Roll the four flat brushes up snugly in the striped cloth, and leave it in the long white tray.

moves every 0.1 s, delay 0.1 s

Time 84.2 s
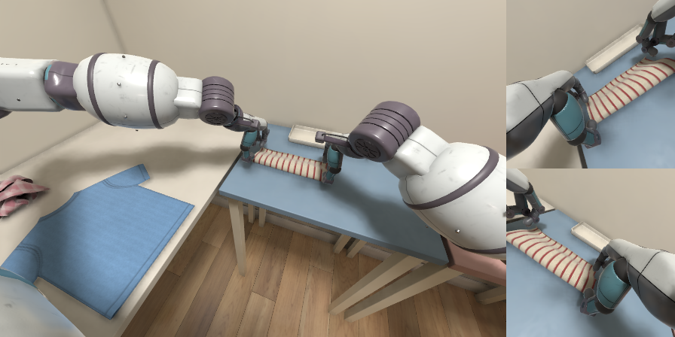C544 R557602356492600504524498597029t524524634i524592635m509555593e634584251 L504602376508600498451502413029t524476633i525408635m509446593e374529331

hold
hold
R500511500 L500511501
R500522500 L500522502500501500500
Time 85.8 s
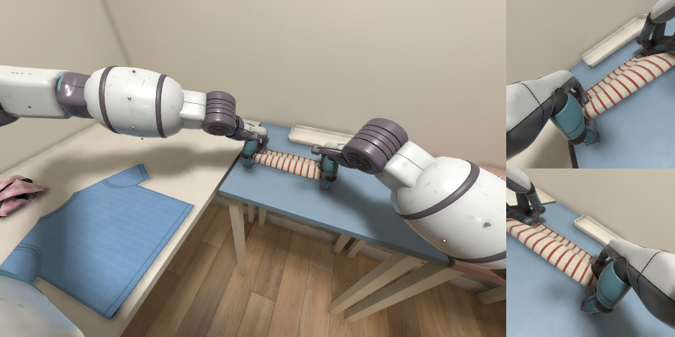C544 R557610356492600503524499597023t524528633i525587635m509555593e633588248 L504610377508600498450502413022t524472633i525413635m509446593e375532332

Rt500502500i500495500 Lt500498500i500504501
Rt500502500i500495500 Lt500497500i500505500
Rt500503500i500495501 L500502499i501505500
Rt500503500i501495501 Lt500497500i501505500
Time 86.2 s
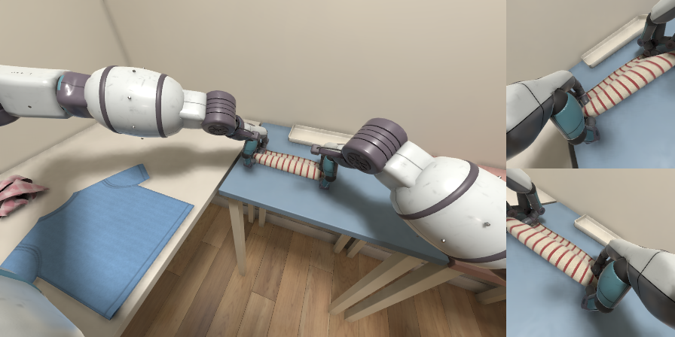C544 R557610356492600503524499597016t524532633i526581635m509555593e632588248 L504610377508600497450502413016t524469633i526418635m509446593e375532332

Rt500504500i501495501 Lt500497500i500505501
Rt500504500i501495500 L501501500t500496500i500504501
R500501501t500504500i501495500 Li500505501
Rt499504500i500495500 Lt500496500i501505500
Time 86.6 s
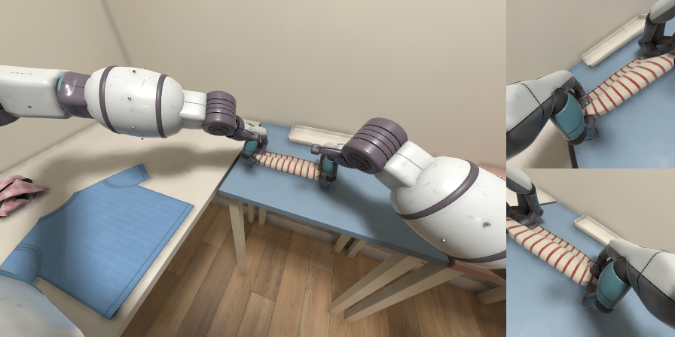C544 R557610356492600503524499597009t524536634i527575636m509555593e632588249 L504610377508600497450502413009t524465633i526425635m509446593e375532332

Ri500495500 Lt500496500i501505500
R499500500t500504499i500495500 Lt500496500i501505500
R499497500t500505499i500495500 L500498499t500496500i500505501
R500494500t500505500i500495500 L500494500t500496500i500504501
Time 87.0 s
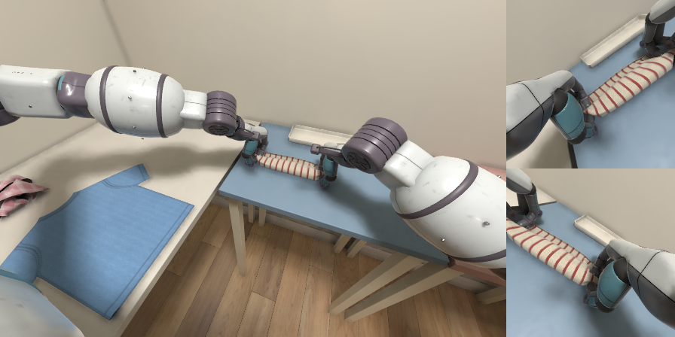C544 R556610356492600503524499597002t524539634i527569635m509555593e632588249 L504610377508600497450502413002t524460633i528431635m509446593e375532332

R500488500t500505500i501495499e502492503 L500488500t500495500i500505500
R500483500t500505500i501495499e502489505 L500483500t500495500i501505499
R500474499t501506499e502487507 L500474499t500495499i501504498
R499468498t501504498i501497498e502486509 L500468498t500495499
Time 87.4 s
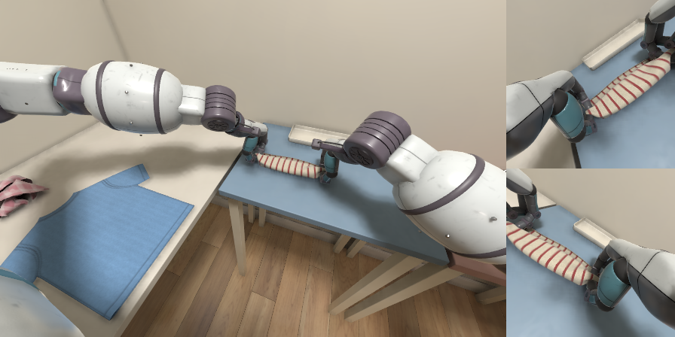C544 R556606356492600503524499597000t524543634i528565636m509555593e633586250 L504606376508600497450502413000t524456634i528436636m509446593e375531332

R499463497t502511494i502490493m500500497e502483511 L500463497t501496498i501504497
R499466497t502517490i503484489m500499496e501483510 L499466497t502490495i502510494m500500497
R499478498t502519490i503482488 L499478498t502484491i503516489m500501496
R500491500m500500496 Lt502482490i503518488
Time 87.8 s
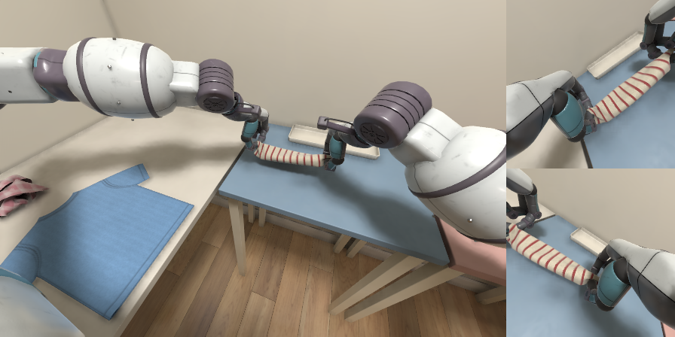C544 R556592355492600503524499597000t524545633i528565635m509555590e633579254 L504592375508600497450502413000t524454634i529436636m509446592e373526330

Rm500500496 L500500501t502482490m500500496
Rm500500496 Lm500500496
Rm500500496 Lm500500496
Rm500500496 Lm500500496
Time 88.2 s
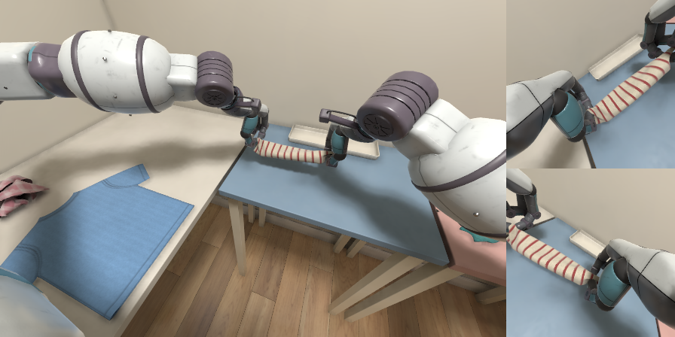C544 R556590355492600503524499597000t524545633i528565635m509554586e633578254 L504590375508600497450501413000t524454633i528436635m509446587e373525330

Rm500500496 Lm500500496
Rt503518490m500500496 Lm500500496
Rm500501497 Lm500500497
Lm500499498
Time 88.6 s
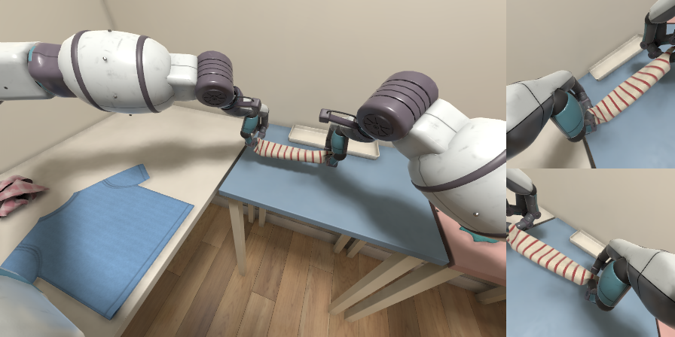C544 R556590355492600503524499597000t524545633i528565635m509554581e633578254 L504590375508600497450502413000t524454633i528436635m509447582e373525330

Rm500501499 Lm500499498
Lm500498498
hold
hold
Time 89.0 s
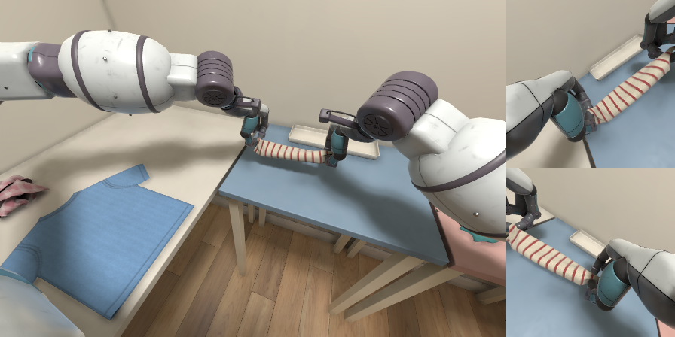C544 R556590355492600503524499597000t524545633i528565635m509555579e633578254 L504590375508600497450502413000t524454633i528436635m509445579e373525330

hold
hold
hold
hold
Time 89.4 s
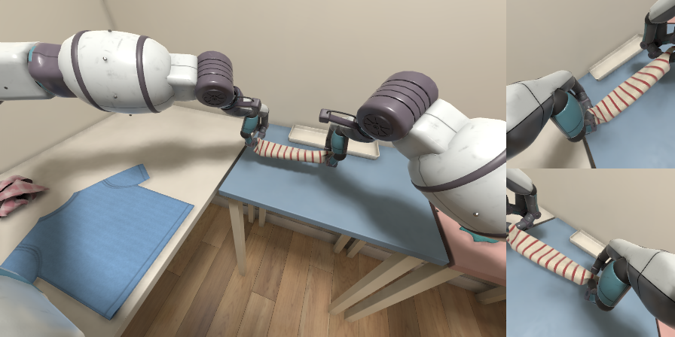C544 R556590355492600503524499597000t524545633i528565635m509556579e633578254 L504590375508600497450502413000t524454633i528436635m509444579e373525330

hold
hold
hold
hold
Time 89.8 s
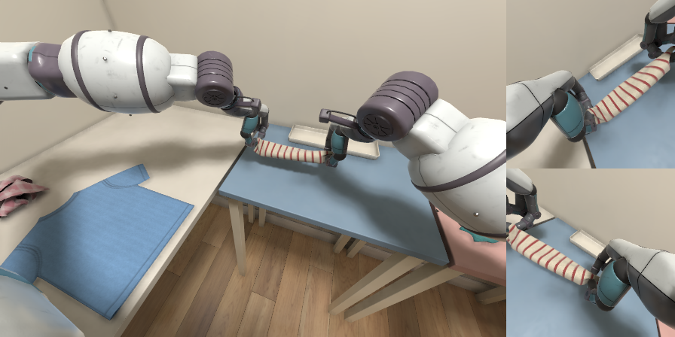C544 R556590355492600503524499597000t524545633i528565635m509556579e633578254 L504590375508600497450502413000t524454633i528436635m509444579e373525330

hold
hold
hold
hold
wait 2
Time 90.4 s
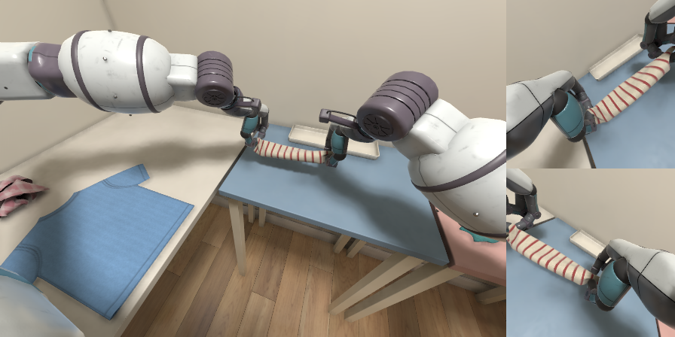C544 R556590355492600503524499597000t524545633i528565635m509556579e633578254 L504590375508600497450502413000t524454633i528436635m509444579e373525330

hold
hold
hold
hold
hold
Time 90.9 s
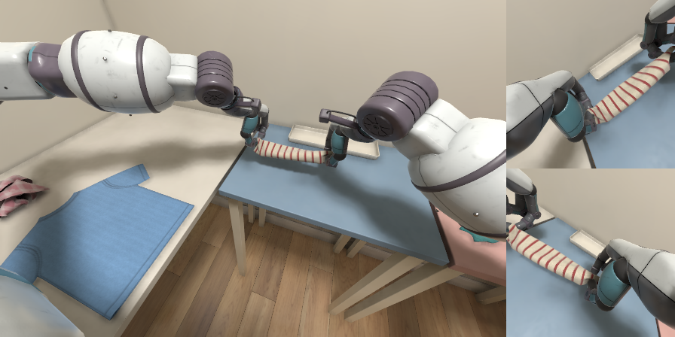C544 R556590355492600503524499597000t524545633i528565635m509556579e633578254 L504590375508600497450502413000t524454633i528436635m509444579e373525330

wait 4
R500508499 L500501499
R499515499 L499503498
R499519498 L499504498
R499518498 L499504498
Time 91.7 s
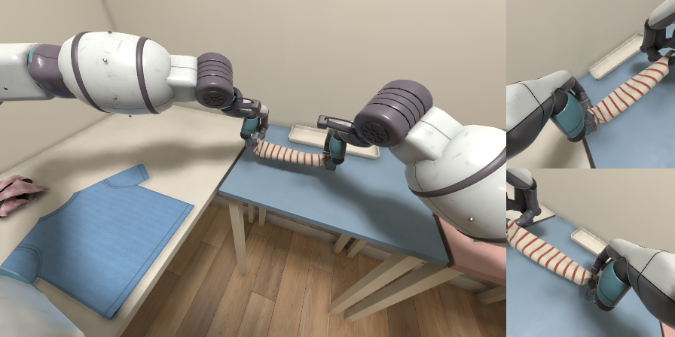C544 R556594354492600503524499597000t524545633i528565635m509556579e633580254 L504591375508600497450502413000t524454633i528436635m509444579e373526330

R499517496 L499507496
R498516495 L498510494
R498515493 L497513493
R497515493e502506493 L497514493
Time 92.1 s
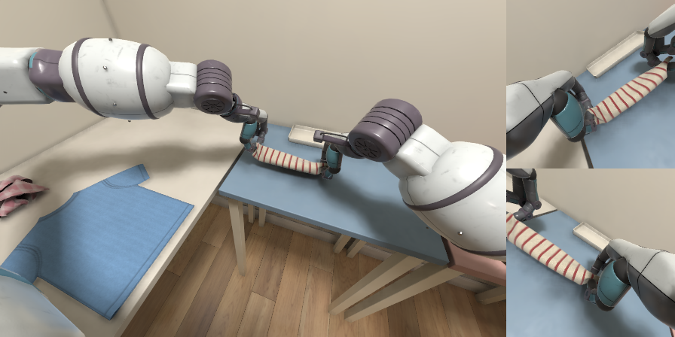C544 R555601353492600503524499597000t524545633i528565635m509556579e633584251 L503594373508600497450502413000t524454633i528436635m509444579e372526329

R497514492e502505493 L497515494
R497514493e501506493 L497514496
R498513495e500507494 L499512501
R498512497e500506496 L500510506
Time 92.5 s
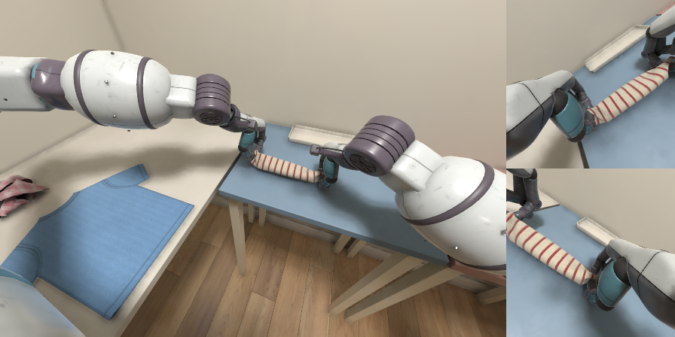C544 R554607350492600503524499597000t524545633i528565635m509556579e634587248 L502600371508600497450501413000t524454633i528436635m509444579e371528329

R499507499 L501509509
L501509510
L500509510
L500508509
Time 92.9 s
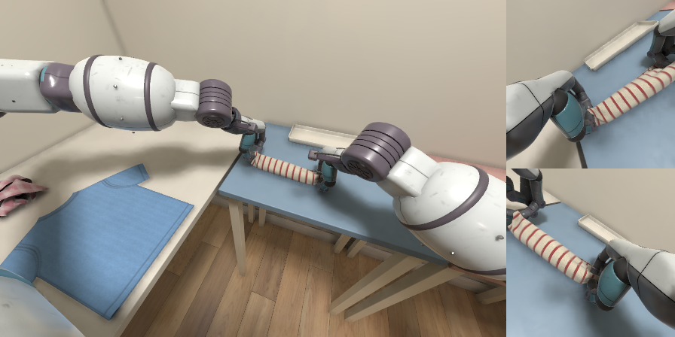C544 R554609349492600503524499597000t524545633i528565635m509556579e634588247 L502603375508600497450501413000t524454633i528436635m509444579e372529330

L500505506
hold
hold
hold
L499500500t502483491i503516489
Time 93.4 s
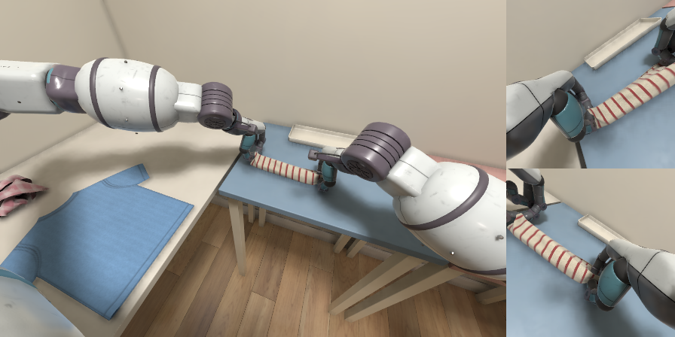C544 R554609349492600503524499597000t524545633i528565635m509556579e634588247 L502605377508600497450501413000t524454633i528436635m509444579e373530330

L498500501t502490494i502508493m500501504
L496499502t500500498i499495498m500500507
L494498503t500506500i498488500m500502511
L494498503i497488501m500501510
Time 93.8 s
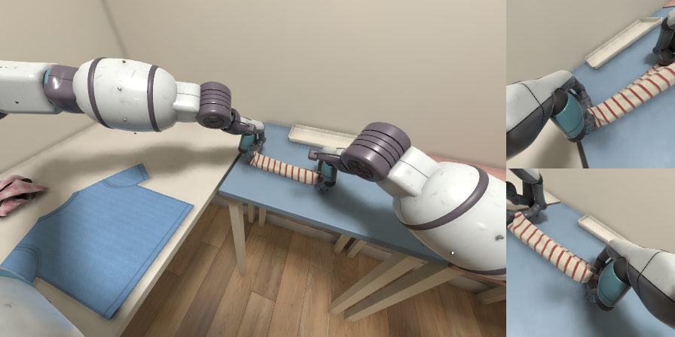C544 R553609349492600503524499597000t524545633i528565635m509556579e634588247 L501605377508600497450502413000t524454632i529433634m509445584e372530330

L494497502t500502502i499495502m499500507
L495493500t500502501i499498501m499499504e493502495
L496489497t500504500i500496500
L498488495t500509501i499492500m500500501
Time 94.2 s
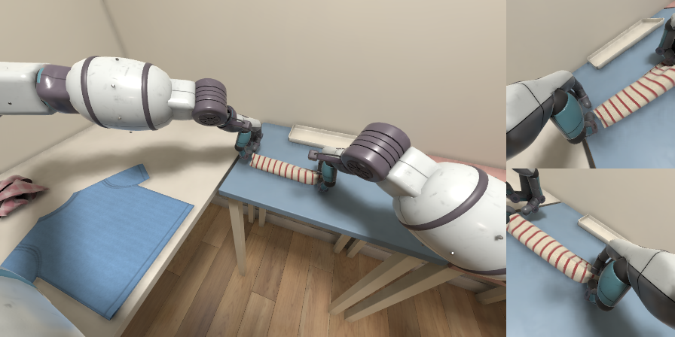C544 R554609349492600503524499597000t524545633i528565635m509556579e634588247 L499603378508600497450502413003t524458633i526425636m508446592e370530328

L501488493t500511501i499490499
L505492492t500510501i498489500
L509497490t500510500i499490500
L512501488t500507500
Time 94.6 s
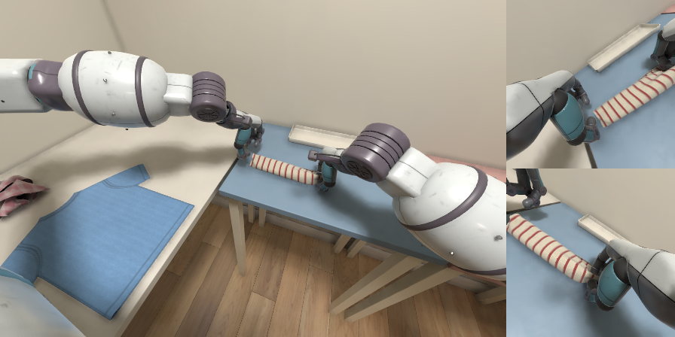C544 R554609349492600503524499597000t524545633i528565635m509556579e634588247 L500599375508600497450502413021t524470634i525413635m508446593e370529327

L512501489t500505499
L507501493t500502499
hold
hold
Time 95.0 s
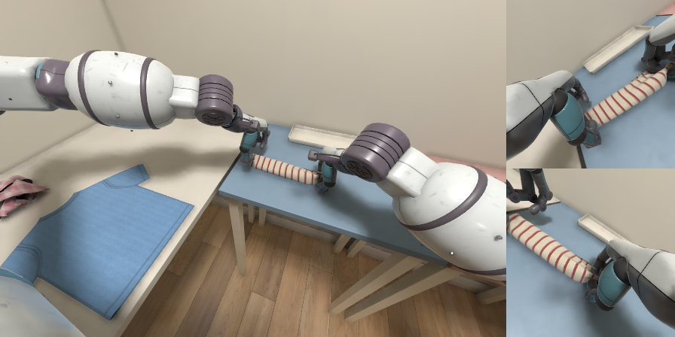C544 R554609349492600503524499597000t524545633i528565635m509556579e633588247 L504600371508600497450502413029t524476633i525408635m508446593e372529330

L500500500
Lt500502503i499498502
L501501500500497500500t497504507i498496507
L501503500499494500500t498504506i498496507
L501504499499493500500
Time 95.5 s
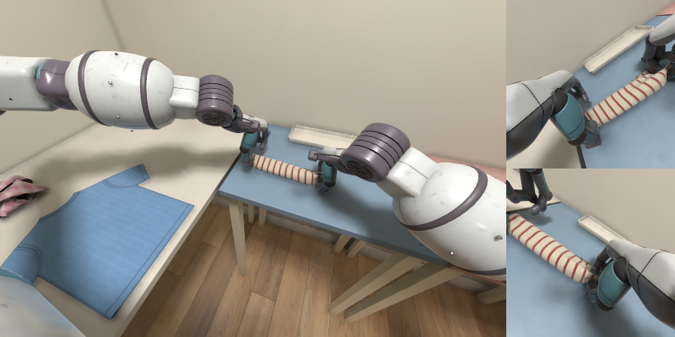C544 R554609349492600503524499597000t524545633i528565635m509556579e634588247 L504600371508600497451502413032t524478636i524406638m508446593e373529330

L500504499500493500500t499501502
L500507499500495501500
L500511499500497501500t502497496i501501497e503507503
L500513500t503495493i502504493
